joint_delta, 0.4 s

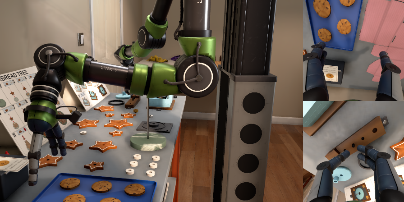R joints 61 27 52 -40 -68 -101, 300 -743 918, 0 1 -100, 61 79 0, 17, tips 0 -17 145, 12 17 147, -12 16 147. L joints 4 -9 109 -40 -94 -102, 409 310 983, 0 0 -100, 5 100 0, 126, tips 0 75 145, 12 -74 147, -12 -74 147. Torso joints 816. Base. Camera 151 960 1302, 2 -97 -25, -100 -2 1

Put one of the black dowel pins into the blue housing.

R500503480496516514501t500500500i500500500m500500500 Lm500500500 B500500500
